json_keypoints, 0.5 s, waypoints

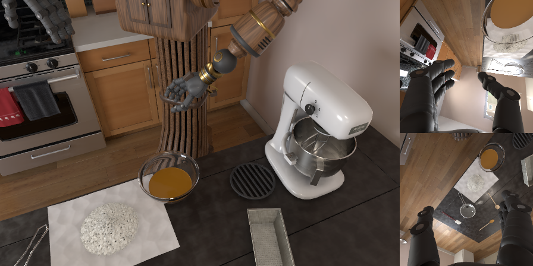R 667 21 673, 0 0 -100, 0 100 0, 126, tips 0 -75 145, 23 74 147, 0 74 147, -23 74 147. L 417 222 329, 28 -67 -69, 85 50 -14, 45, tips 0 32 145, 23 -31 146, 0 -31 146, -23 -31 146. Camera 1125 613 961, -66 -27 -70, -38 93 0
{"right": {"points": [666.7, 21.0, 792.7, 666.5, -52.1, 672.7, 666.5, 94.0, 672.7], "thumb": [0.0, -75.3, 145.1], "index": [23.0, 73.6, 146.7], "middle": [0.0, 73.6, 146.7], "ring": [-23.0, 73.6, 146.7]}, "left": {"points": [382.6, 302.3, 411.1, 444.6, 238.2, 324.4, 389.1, 205.4, 333.4], "thumb": [0.0, 31.9, 144.6], "index": [23.0, -30.9, 146.2], "middle": [0.0, -30.9, 146.2], "ring": [-23.0, -30.8, 146.2]}}

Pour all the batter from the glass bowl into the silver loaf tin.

{"right": {"points": [666.3, 21.3, 792.8, 666.2, -51.8, 672.9, 666.3, 94.3, 672.8]}, "left": {"points": [323.7, 289.9, 368.2, 405.0, 237.4, 290.0, 362.8, 190.0, 305.2], "thumb": [0.0, 32.0, 144.5], "index": [23.0, -31.0, 146.1], "middle": [0.0, -31.0, 146.1], "ring": [-23.0, -31.0, 146.1]}}
